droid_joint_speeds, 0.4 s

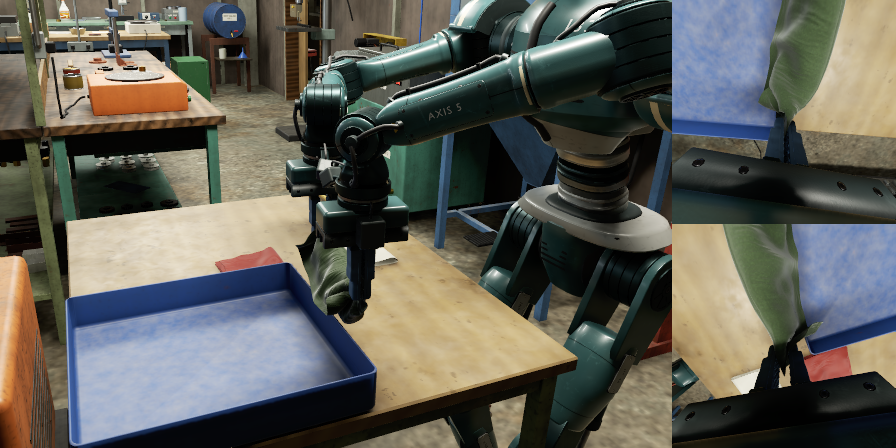R joints 73 22 -79 86 74 -94 -17, 489 -69 136, -1 -1 -100, 98 -18 -1, 13. L joints 101 23 -120 80 105 -67 -50, 530 129 137, 0 0 -100, -98 20 0, 4. Torso joints 438. Base. Camera 891 757 518, -43 -83 -37, -89 45 2

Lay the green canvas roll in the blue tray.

[0.07, -0.15, 0.00, -0.46, 0.00, 0.05, -0.48, 0.93, -0.06, -0.10, 0.04, -0.29, 0.06, -0.05, 0.00, 1.00, -0.001, 0.000, 0.000, 0.000]
